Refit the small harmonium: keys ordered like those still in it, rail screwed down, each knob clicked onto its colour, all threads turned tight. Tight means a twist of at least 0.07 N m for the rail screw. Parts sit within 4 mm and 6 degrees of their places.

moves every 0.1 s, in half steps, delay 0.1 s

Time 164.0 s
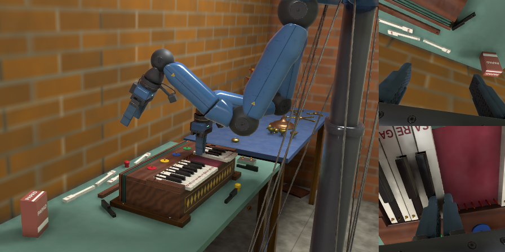C516 R516640646498600501452500412011e595589664 L454593590455588511477500403094e546583568

hold
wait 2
R501498499500500500510
R501498499500500500504
R500500500
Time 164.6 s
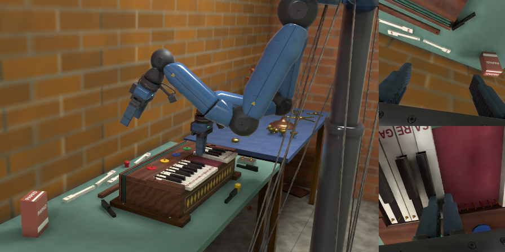C516 R517640647497600502452500412011e596589664 L454593590455588511477500403094e546583568

hold
hold
hold
hold
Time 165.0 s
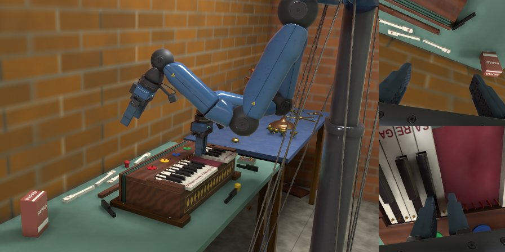C516 R517640647497600502453500412021e596589664 L454593590455588511477500403094e546583568

hold
hold
R500490500
R500480500
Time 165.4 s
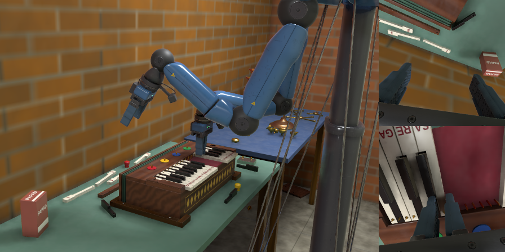C516 R517640647497600502452500412015e596589664 L454593590455588511477500403094e546583568

R501470504
R506462511
R510462524499500499500
R515464534499498496500
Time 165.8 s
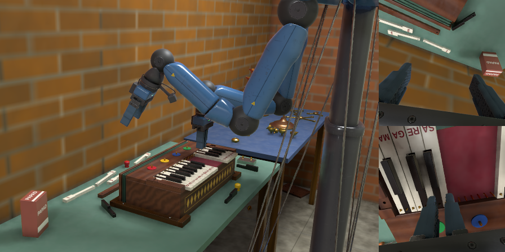C516 R517633648497600501453500412015e596589664 L454593590455588511477500403094e546583568

R516472538499498496500
R513480532
R507490518499500499500
hold
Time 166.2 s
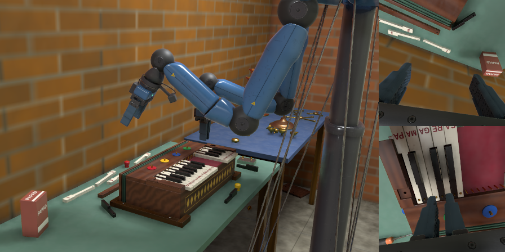C516 R520627656499600500453500412015e598589665 L454593590455588511477500403094e546583568

R500500500
hold
hold
B499501496
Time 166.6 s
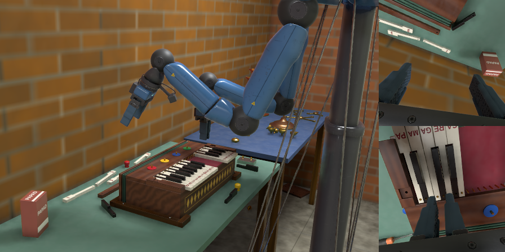C516 R520627656500600500453499412015e598589665 L454593590455588511477500403094e546583568

B498504489
B498507481
B497509473
B496511466
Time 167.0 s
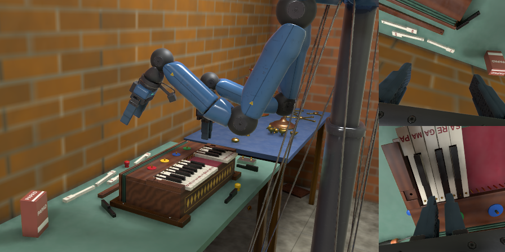C516 R523627658500600500450499414015e600589664 L453593594455588513473500404094e545583568

B495514459
B494517453
B493518446
B493520440
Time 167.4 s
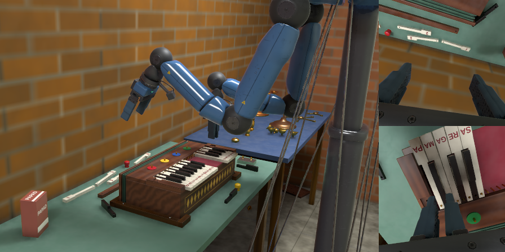C516 R529627661500600500440499420015e607589658 L453593606457588518462500408094e541583570

B493522436
B492524432
B492525427
B492525424
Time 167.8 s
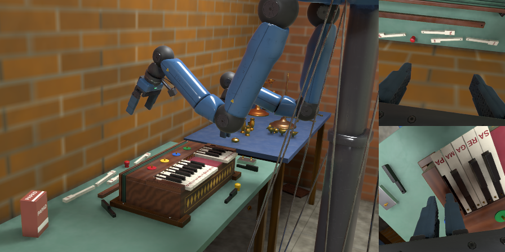C516 R544627666499600500424499436015e618589647 L457593630462588527442500419094e536583574

B492526422
B491527421
B491528420
B491528419
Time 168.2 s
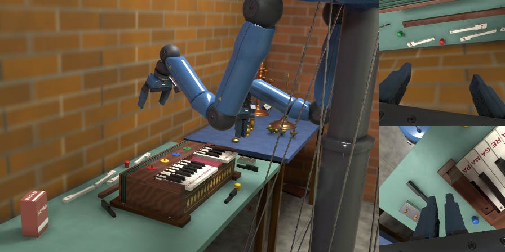C516 R561627668499600500410499456015e627589632 L468593654470588535424500435094e530583581

B491527420
B491526422
B492526424
B492525426
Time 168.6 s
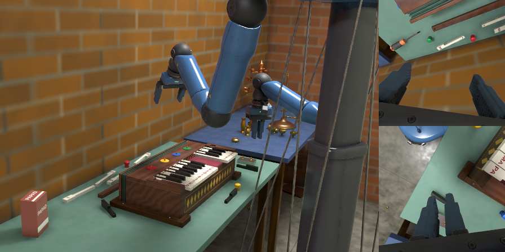C516 R577627665499600500402499480015e633589614 L483593674479588542410500456094e526583588

B492524430
B493522435
B493520440
B494518445
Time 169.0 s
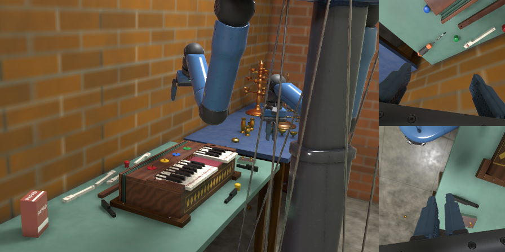C516 R590627660499600500400499501015e634589597 L501593689489588545403500476094e524583596

B494517451
B495515458
B495512464
B496509471
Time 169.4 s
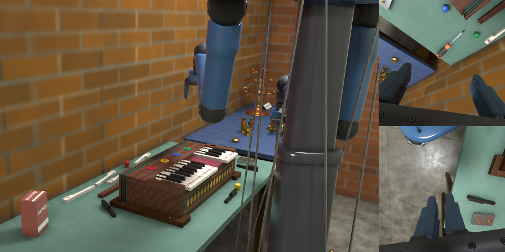C516 R598627655500600500401499515015e632589586 L514593696495588546400500490094e524583601

B497507479
B499504487
hold
hold
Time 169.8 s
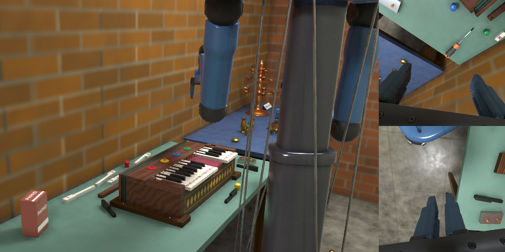C516 R602627652500600500402500521015e631589580 L520593699498588547400500496094e524583604

hold
hold
hold
L479510496497502500460
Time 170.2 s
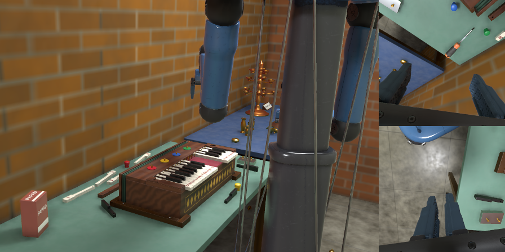C516 R602627652500600500402499521015e631589581 L520593699498588547400500496094e524583604

L456522496492506500460
L435532495487510502460
L419540494483510503460
L411546491483510503460
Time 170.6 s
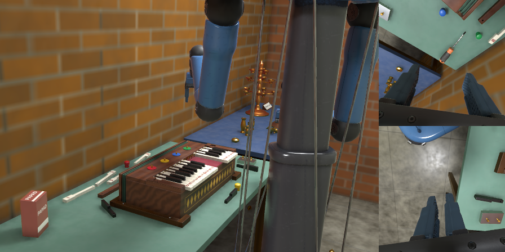C516 R602627652500600500402499521015e631589581 L509598698500592540400499502063e521583605

L409546490482512502471
L409544490482512502500
L409544490483512503500
L408544491483512503500
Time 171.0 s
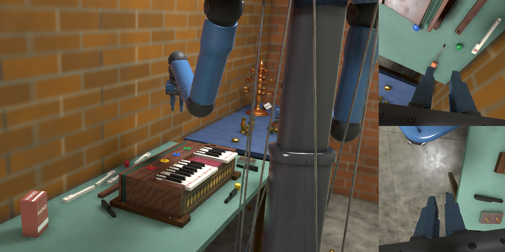C516 R602627652500600500402499521015e631589581 L491607697501596528400499510027e513580609

L408544491483512503500
L408546491482512505500
L408544491482512505500
L409542490483512503500
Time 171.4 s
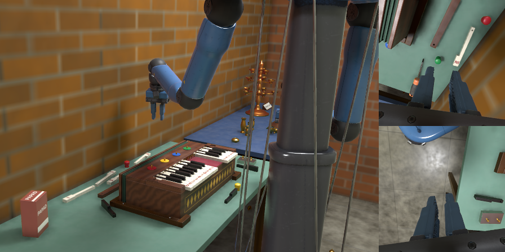C516 R602627652500600500402499521015e631589581 L468619695501599513402499521027e504575616

L414540491484510502500
L431532494486508503500
L449522495490506504500
L475512498496504501500
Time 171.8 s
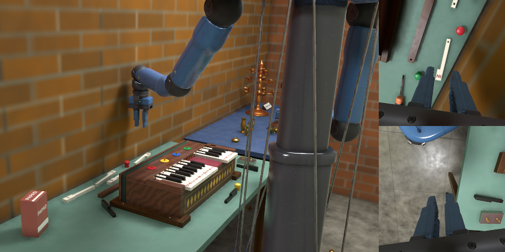C516 R602627652500600500402500521015e631589581 L452627693501600502404500528027e493566624

L493502499
hold
hold
hold
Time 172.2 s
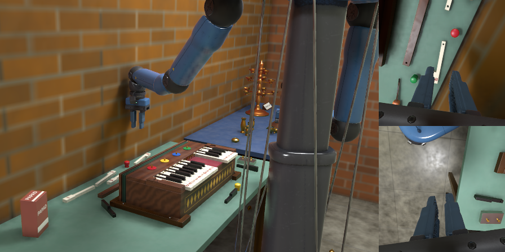C516 R602627652500600500402500521015e631589581 L448628693501600500404500529027e491563626

hold
R500504500 L501504501
R500514500e500514500 L500514500e501514501
R501526499e500530500 L500526500e501532499
R500538500e500540500 L500538500e501542499
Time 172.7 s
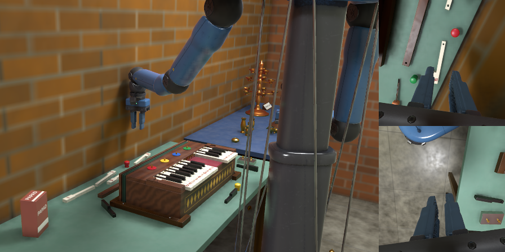C516 R602628652500600500402499521015e631590580 L448629693500600500404500529027e491564626

R500548500e501542499 L500548500e501540501
R500552500e500540497 L500552500e501540501
R500544500e501540499 L500544500e500540500
R500538500e500540500 L500538500e500540500
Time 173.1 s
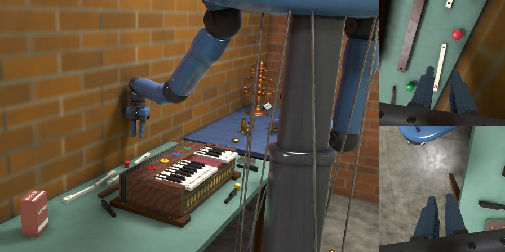C516 R602638652500600500402500521015e631599580 L448639693500600500404500529027e491573626

R500536500e500540500 L500536500e500540500
R500538500e500540500 L500538500e500540500
R500538500e500540500 L500538500e501542499
R500540500e500540500 L500540500e501542499
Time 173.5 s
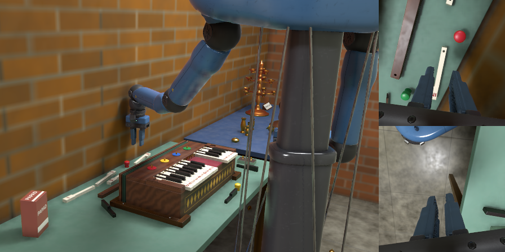C516 R602647652500600500402500521015e631608580 L448648693500600500404500529027e491582626

R500540500e500540500 L501540499e501542499
R500532500e499540501 L501530499e501542499
R500516500e500532503 L500516500e501532499
hold
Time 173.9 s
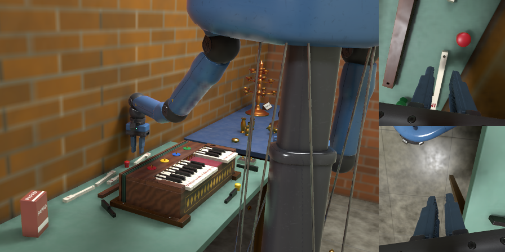C516 R602657652500600500402500521015e631618580 L449658693500600500404500529027e491592625

hold
hold
hold
hold
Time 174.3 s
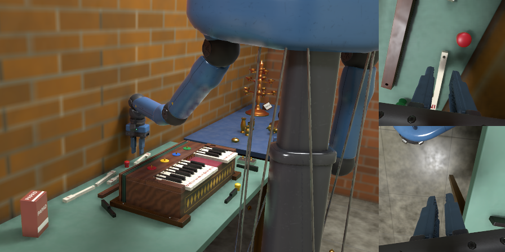C516 R602657652500600500402499521015e631619581 L448658693500600500404500529027e491593626

L500522500
L500540500499500501500
L500540500
L500532500
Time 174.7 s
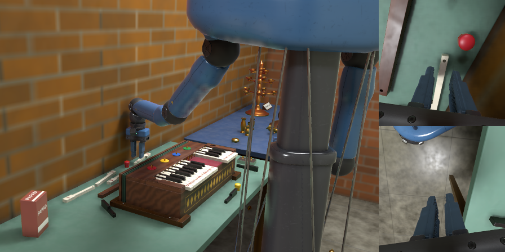C516 R602657652500600500402500521015e631619581 L448663693500600500404500529027e491592626

L500522500
L500512500
hold
hold
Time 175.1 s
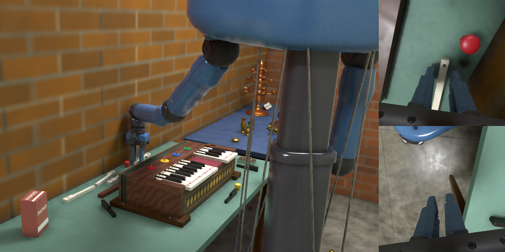C516 R602657652500600500402500521015e631619581 L448668693500600500404500529027e490591627

L499500499
hold
L500500500500500500473
hold
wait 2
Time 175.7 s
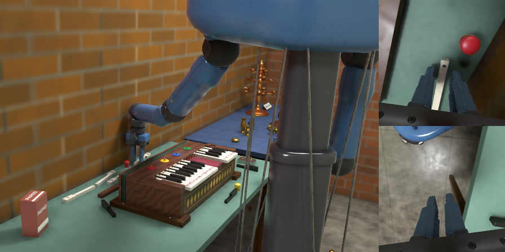C516 R602657652500600500402500521015e631619581 L448668693500600500404500529027e490591627

hold
hold
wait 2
R501498499 L500496500
R501486499e501486499 L500486500e501488499
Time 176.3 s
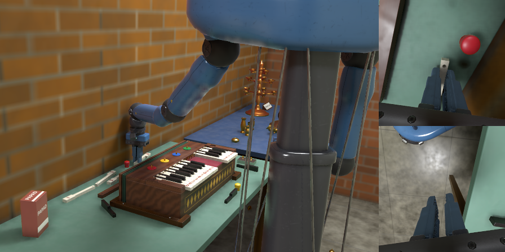C516 R602657652500600500402500521015e631619581 L448668693500600500404500529010e490591628

R500472500e500470500 L501472499e501472499
R500460500e500460500 L501458499e501462499
R499450499e499458501 L501450499e503464497
R499450499e499460501 L500450500e503464497
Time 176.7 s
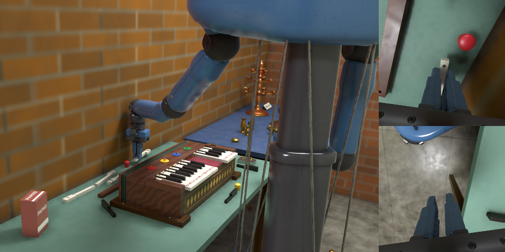C516 R602651652500600500402500521015e631614581 L448662693500600500404500529010e490586627

R500458500e499462501 L500458500e501464499
R500464500e500462500 L500466500e500462500
R500466500e501462499 L500466500e500462500
R501464499e501462499 L500462500e500462500
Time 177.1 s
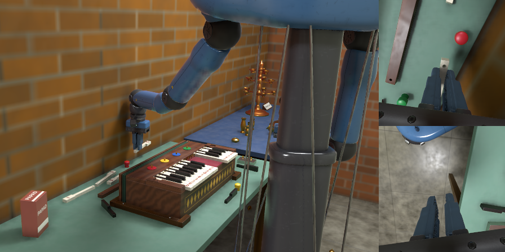C516 R601641652500600500402499521015e631605581 L448653693500600500404500529010e490578627

R501462499e500462500 L499460499e501462499
R500462500e500462500 L499462499e501462499
R500462500e500462500 L501464499e501462499
R500464500e501460499 L500464500e500462500
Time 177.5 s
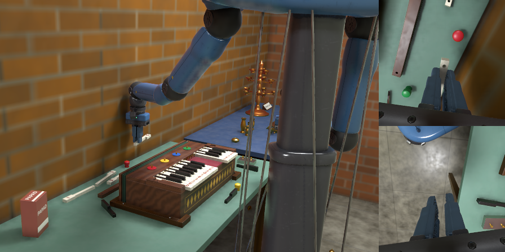C516 R602634652500600500402500521015e631597581 L448645693500600500404500529010e490569627

R500472500e501462496 L500472500e499458501
R500486500e501474496 L500486500e499472501
hold
hold
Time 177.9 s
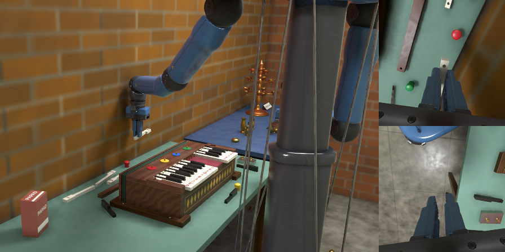C516 R602627652500600500402499521015e631589581 L448639693500600500404500529010e490561627

hold
hold
L511494491500508500500
L522490483500516500500
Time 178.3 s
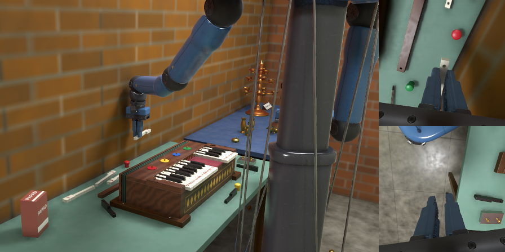C516 R602627652500600500402500521015e631589581 L448639693500600500404500529010e490561627

L534488474500524500500
L542484471500532500500
L546482467500534500500
L548482465500536500500
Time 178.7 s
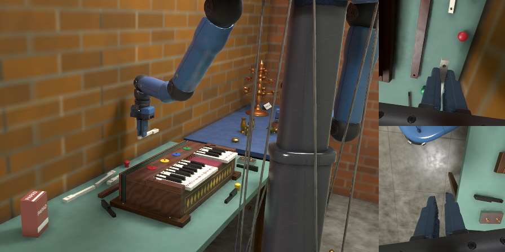C516 R602627652500600500402500521015e631589581 L455636688499600500411499546010e496570620

L548484465499536499500
L546484467499536499500
L546486467500534500500
L548488465500534500500
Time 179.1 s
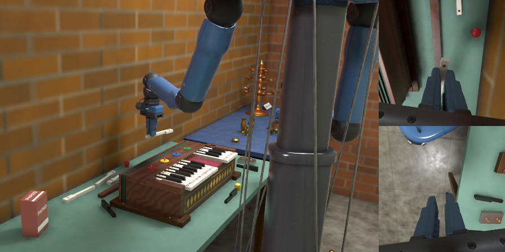C516 R602627652500600500402500521015e631589581 L466632680499600500428500569010e504578610

L548492465500536500500
L546494467499536499500
L546496467499534499500
L546498467500534500500
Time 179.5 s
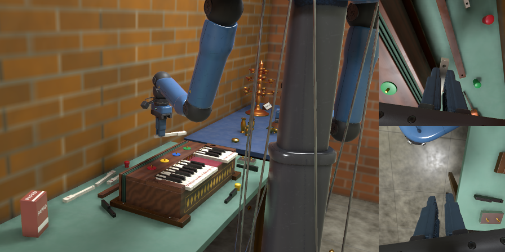C516 R602627652500600500402500521015e631589581 L476630672499600500449499586010e511583601

L545500465500536500500
L546500467500536500500
L548500465499534499500
L548500465499534499500
